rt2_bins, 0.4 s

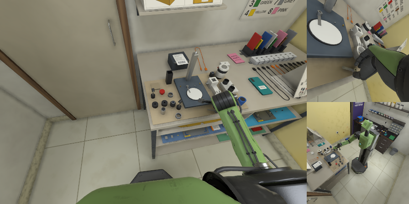R 439 -393 34, -10 -21 -97, 80 -60 5, 20, tips 15 29 125, 23 64 125, 7 64 126, -10 41 66. Base. Camera 122 -8 604, 57 -6 -82, -11 -99 0

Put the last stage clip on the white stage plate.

0 128 128 122 128 128 132 202 128 128 128 128 128 128 128 128 128 128 128 128 128 128 128
